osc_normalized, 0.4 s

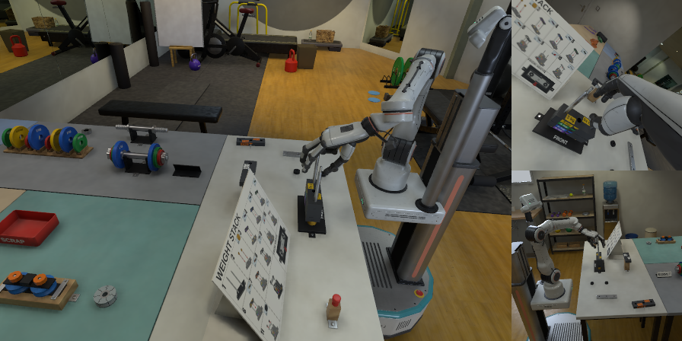R 408 308 209, 17 -9 -98, 98 -3 17, 55, tips 25 63 173, 39 138 179, 7 140 179, -14 53 83, -30 54 77. Base. Camera 580 1230 807, 6 -83 -56, -100 -9 3

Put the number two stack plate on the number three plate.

[0.346, -0.144, 0.313, 0.016, 0.076, -0.265, 0.06, -0.001, -0.026, 0.013, -0.037, 0.008, -0.004, -0.005, 0.000, -0.006, 0.000, 0.000, 0.000, 0.000, 0.000, 0.000, 0.000, 0.000, 0.000]
